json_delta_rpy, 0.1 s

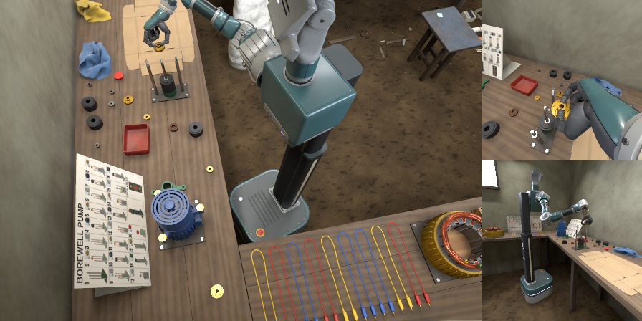R 257 -588 1047, 14 48 -86, 96 -29 -1, 4, tips 18 33 106, 19 59 109, 6 45 63, -10 43 56, -22 42 51. Base. Camera 466 403 2036, -23 -37 -90, -87 48 3

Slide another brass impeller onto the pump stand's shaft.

{"arm": {"position": {"x": 1.5, "y": 3.6, "z": -0.9}, "grip": 0.00}}
